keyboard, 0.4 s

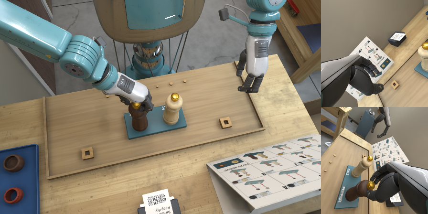R -49 614 284, -1 100 0, 96 1 -28, 29, tips 15 25 124, 23 68 125, 6 69 126. L 250 571 342, 0 100 0, -13 0 99, 31, tips 15 -24 124, 24 -70 125, 7 -70 125. Base. Camera 819, 3 91 41, 100 -4 0

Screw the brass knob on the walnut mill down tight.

R> f1 q33 x1
